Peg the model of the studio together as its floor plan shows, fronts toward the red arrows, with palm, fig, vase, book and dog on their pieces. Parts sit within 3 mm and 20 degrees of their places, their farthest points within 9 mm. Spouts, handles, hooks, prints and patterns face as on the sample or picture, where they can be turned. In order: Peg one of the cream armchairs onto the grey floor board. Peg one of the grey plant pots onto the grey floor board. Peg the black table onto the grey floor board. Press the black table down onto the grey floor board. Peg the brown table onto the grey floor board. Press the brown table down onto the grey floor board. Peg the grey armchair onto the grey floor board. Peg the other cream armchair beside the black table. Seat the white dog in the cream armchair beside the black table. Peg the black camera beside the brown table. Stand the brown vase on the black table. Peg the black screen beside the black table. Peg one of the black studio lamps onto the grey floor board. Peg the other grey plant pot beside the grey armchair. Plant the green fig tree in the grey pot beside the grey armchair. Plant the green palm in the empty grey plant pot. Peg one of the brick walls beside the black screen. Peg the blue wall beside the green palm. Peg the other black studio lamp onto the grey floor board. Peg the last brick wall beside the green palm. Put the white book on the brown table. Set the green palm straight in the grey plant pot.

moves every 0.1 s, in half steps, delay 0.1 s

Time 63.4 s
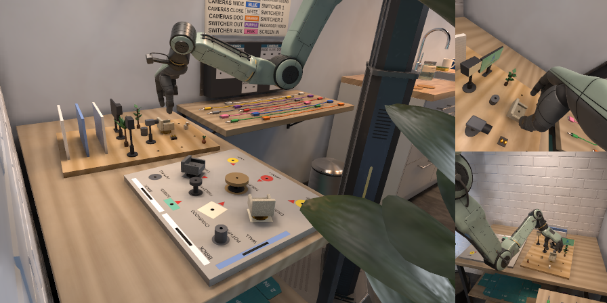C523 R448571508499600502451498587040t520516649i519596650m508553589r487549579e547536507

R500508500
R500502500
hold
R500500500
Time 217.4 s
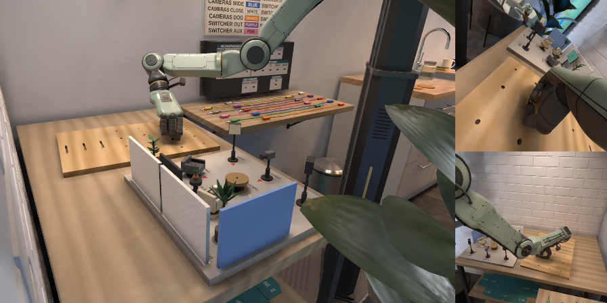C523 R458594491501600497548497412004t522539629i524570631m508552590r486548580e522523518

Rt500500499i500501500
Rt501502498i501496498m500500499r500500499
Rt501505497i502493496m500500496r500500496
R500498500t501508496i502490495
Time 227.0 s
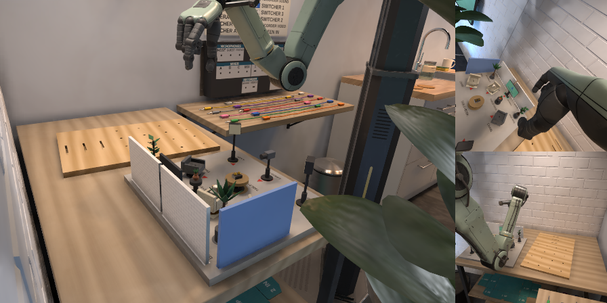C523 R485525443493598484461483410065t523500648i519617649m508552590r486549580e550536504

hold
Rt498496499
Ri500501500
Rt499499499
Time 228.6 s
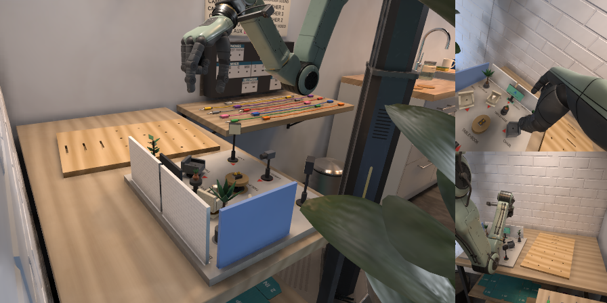C523 R492536424502598479427487433038t520519649i519599650m508552590r486549580e561539501

R515528460492532490500t500509500i500489500
R515526460490532489500t500508500i500489500
R516528463489532491500t500508500i501489500
R515526465488532493500t500509500i501488500
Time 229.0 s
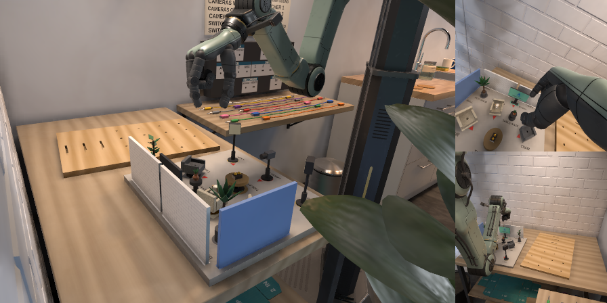C523 R495542416503596472413489451023t520527649i520587650m508552590r486549580e566540501

R515526465488532493500t500499500i500498500
R515524465488532493500t500505499i500494499m500500498r500500498
R515526465488532493500t499500500i500498500m499500500r500499500
R517526466487532494500t500503500i500496500m499500500
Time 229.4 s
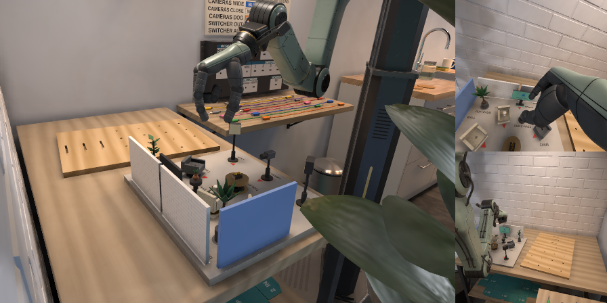C523 R498547408501593463404491475015t520532648i520580650m508552589r486549579e569541501

R517526466487532494500t500500501i500499500m500500501r500500501
R518526464487532494500t501507499i501493499m501500498r500501499
R516526463488532497500t500501500i500499500m500500501r500501500
R516526463487532499500t500504499i500497500m500501500
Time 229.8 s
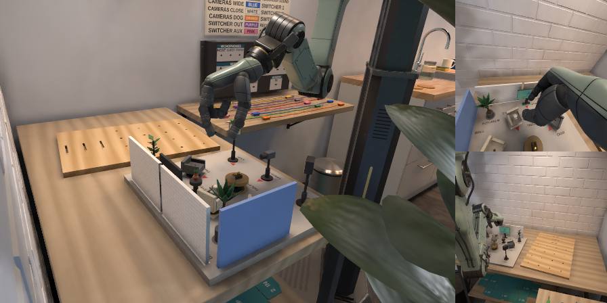C523 R501553400494589455400494500009t520536648i521576649m508552588r486549579e572540498

R517528461485532498500t499498501i499502501m500500501
R520530460485532498500t500499500
R520528460487532499500
R519530458487532499500
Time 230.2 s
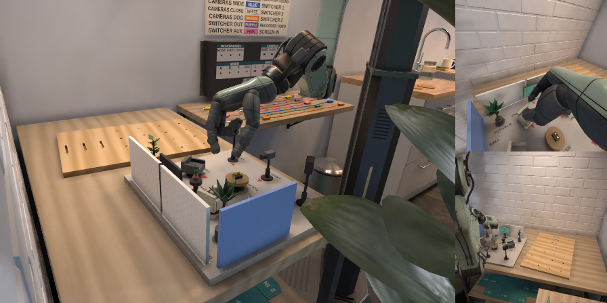C523 R505559391483584449403496525012t519535648i520578650m508552589r486549579e573539493

R521532454486532500500
R522536453486532503500
R523540451486532503500
R515548460489528503500
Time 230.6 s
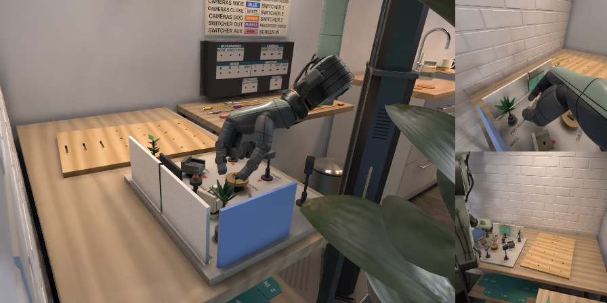C523 R509567380469578446412498548012t520534648i520578650m508552589r486549579e574536483

R508556472492522502500
R498552480494512501500
R490538482
R491520488
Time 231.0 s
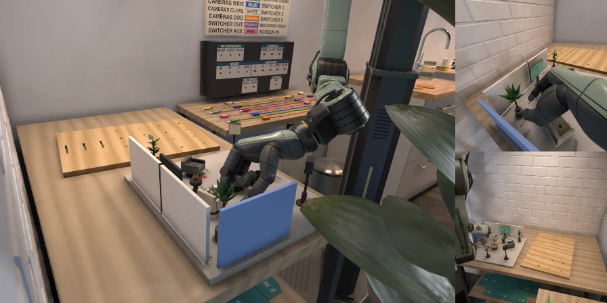C523 R508577375462575446418499557012t520534648i520578650m508552589r486549579e574533475

R496508495
hold
hold
R495506490500504500500
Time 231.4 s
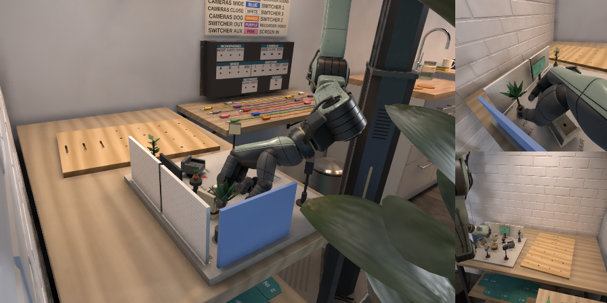C523 R508578374462575446418499557012t520534648i520578650m508552589r486549579e574532474

R488512478500506500500
R485514474
R485514479t500501501i500498500
R488510485t500502500i501496499
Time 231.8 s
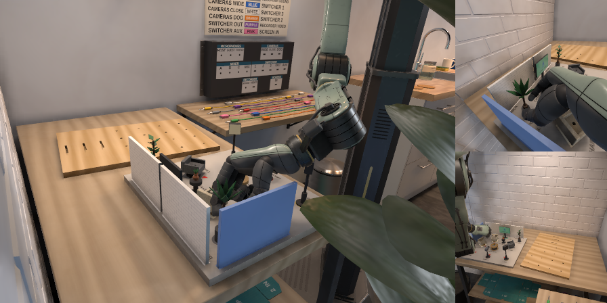C523 R505582369461575447419499559012t520534648i520578650m508552589r486549579e572528467

R494506491t500507499i501492498m500500498r500500498
R498502496t500501500i500500499m500500501r500499500
Ri500502500m500500501
hold
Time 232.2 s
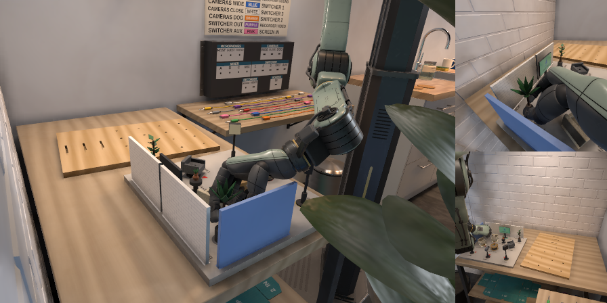C523 R504582368461575447419499559007t520537649i521575649m508552589r487548579e571527465

Rt500502500i500499501r500500501
Rt500505500
Ri500497501
Rt500505500i501495500
Rt500499500i501494500
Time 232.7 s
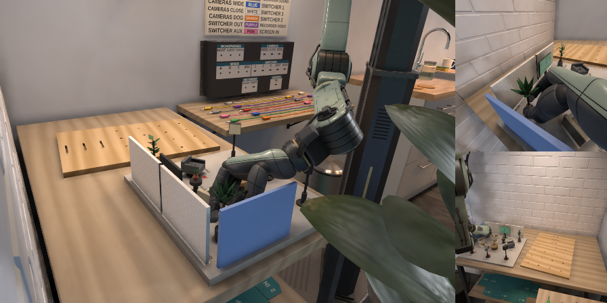C523 R504582368461575447419499559003t520541649i521573651m508552590r486548580e571527465

Rt500499500i501494500
Rt500503499i500497499
Rt501511497i501493497m500500497r500501498
Rt502518495i502488495m500499496r500500496
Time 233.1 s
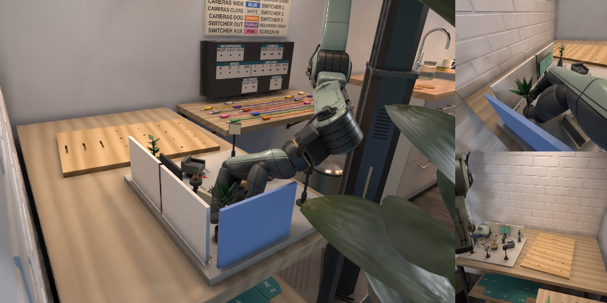C523 R504582368461575447419499559001t520540649i522569651m508552590r486548580e571527465

Rt501518495i502486495
Rt501516495m500500496r500500496
Ri502485495m500500496r500500497
Rm500500496r500500497
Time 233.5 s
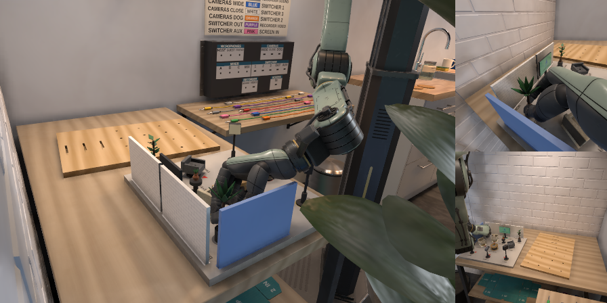C523 R504582368461575447419500559000t520543649i521569650m508552585r486549575e571527465

R499500502500502500500m500500496r500501497
hold
Rm500500496r500501497
R498500499
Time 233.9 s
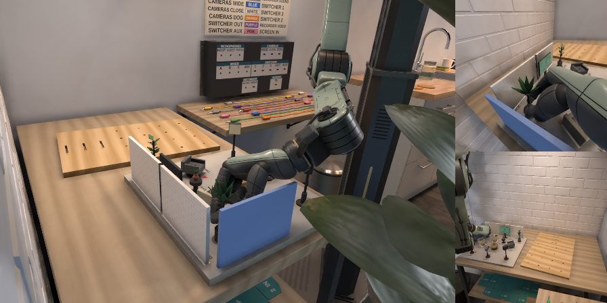C523 R504582368460575447420500560000t520543649i521569650m508552580r486550572e571527465

Rm500501497r500501497
hold
hold
R499504502t502515495m500501498r500501499
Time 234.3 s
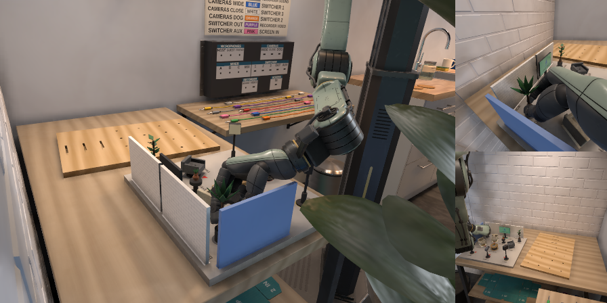C523 R504582367460575447420500560000t519543648i521569650m508553577r486551569e571527464

R499508502
R499510502
hold
R500508500
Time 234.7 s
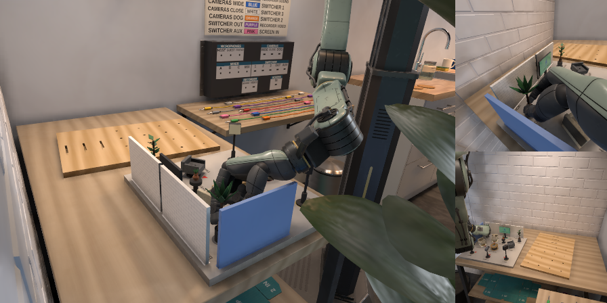C523 R504583368460575447420500560000t520543649i522569650m508554575r486551568e571527464

R500510500
hold
hold
R497506501t500508498i501492498
R497504501t500501500i500499500
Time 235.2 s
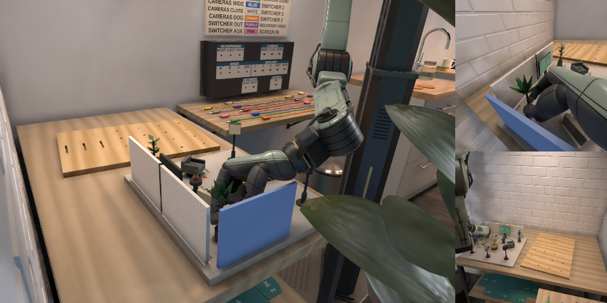C523 R504583368460575447420499560000t521543648i522569650m508554575r486551568e571527464

R500502500t500499500i500501500
R500500500
Rt500500499i500501500
R501496503t500502500i500499500
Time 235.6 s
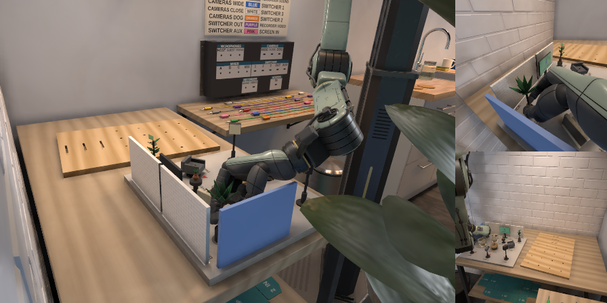C523 R504583368460575447420500560002t520541649i521571650m508554575r486551568e571527464

R511488516t500498500i499502500
R522478530t501499500
R522462530501496498500t500495500i499505500m500500502r500499501
R515448528504492498500t499493500i499508500m500499506r500498506
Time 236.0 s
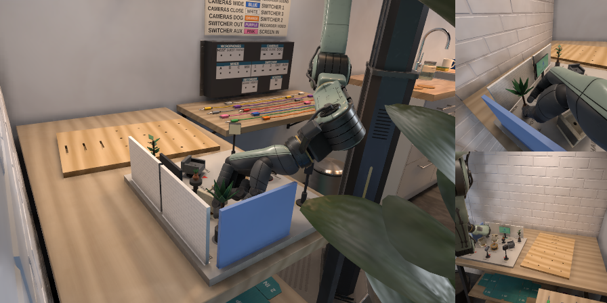C523 R507579372461576448420500559004t521540649i521572650m508554575r486551568e573531471

R507444535512486496500t499490500i499510500m500497507r500497508
R500446542518480494500t499489500i499511500m500500506r500498508
R497448550519476495500t500488500i499511500m500500503r500499506
R498452553519474495500t500491500i499509500m500500503r500500504
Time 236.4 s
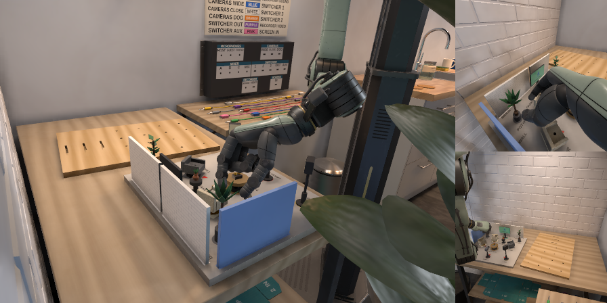C523 R508567380470582451413497549020t519529649i520584651m508552583r486548576e573535481

R498456553522474495500m500500503
R500458549523474498500m499500506
R499462547523474500500
R500462545523474500500m500500503
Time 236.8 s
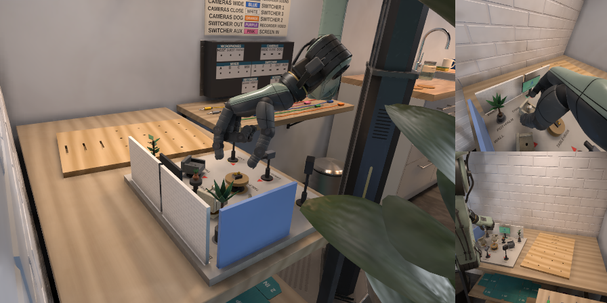C523 R509558392481590460405493529031t519522649i519591650m508552588r486548579e573538488

R500462545523474500500
R500462545523474500500
R500462545522474502500
R502462546523474505500
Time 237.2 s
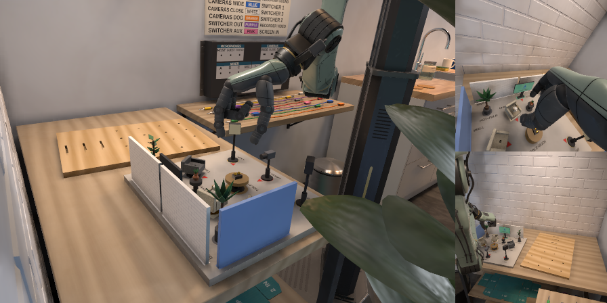C523 R509549404488596475401489506031t519521649i519591650m508552589r486548579e573539492

R501460548522474506500
R502458550522474506500
R504456554522474506500
R505456557521476508500
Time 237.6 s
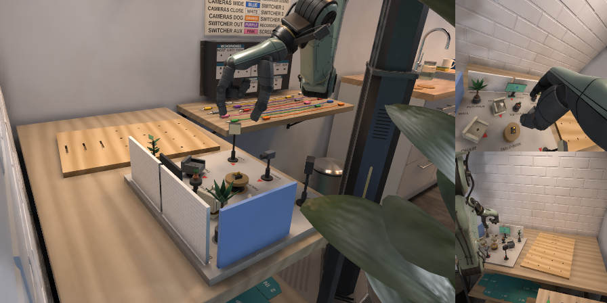C523 R510541414487598486402485486031t519521649i519591650m508552589r486548579e573540495

R502462550516482508500
R502470539511488505500
R501484522506494501500
hold
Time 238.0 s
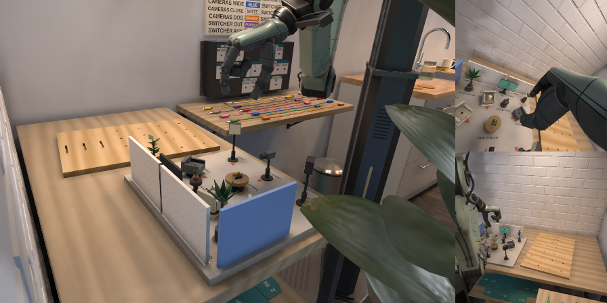C523 R510533424483598495405483472031t519521649i519591650m508552589r486548579e573540498

hold
R501500498500500500500
hold
hold
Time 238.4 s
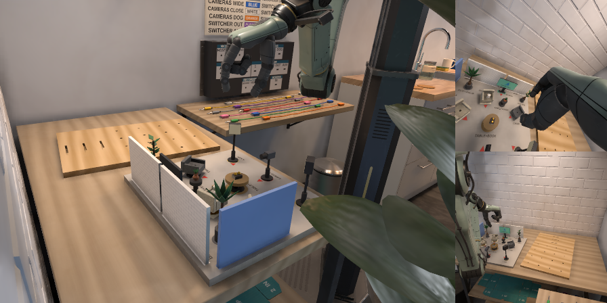C523 R510533424483598495406483472031t519521649i519591650m508552589r486548579e573540497

hold
hold
hold
hold
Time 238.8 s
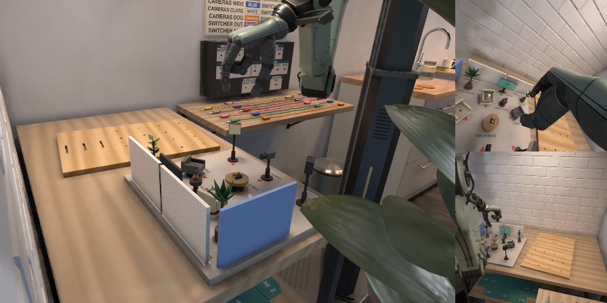C523 R510533424483598495406483472031t519521649i519591650m508552589r486548579e573540497

hold
hold
hold
hold
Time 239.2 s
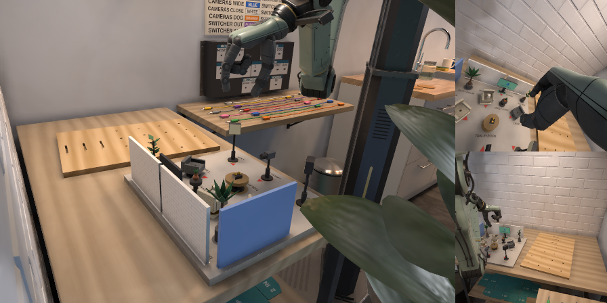C523 R510533424483598495406483472031t519521649i519591650m508552589r486548579e573540497

done
